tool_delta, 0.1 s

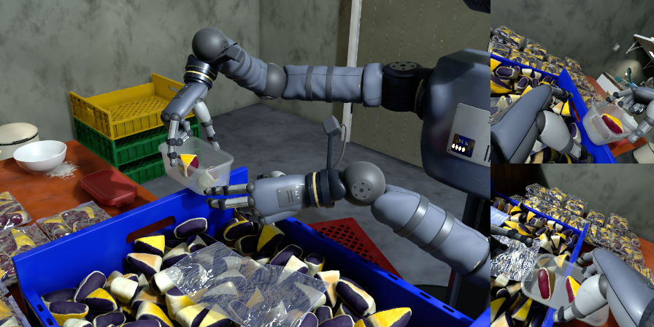R -106 409 876, 20 95 -23, -76 0 -65, 60, tips 15 -4 125, 15 96 125, 6 45 63, -11 43 56, -22 42 51. L -20 431 773, -62 33 71, 77 5 64, 96, tips 15 12 123, 24 -105 124, 6 -106 125, -10 -40 66, -21 -39 60. Camera 1352, -1 44 90, 100 1 0

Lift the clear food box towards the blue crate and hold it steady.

R498500511500500500485t501516502i500485501m500500500r500500500l500500500 L490500541499502495500t500500500i500500500m500500500r500500500l500500500
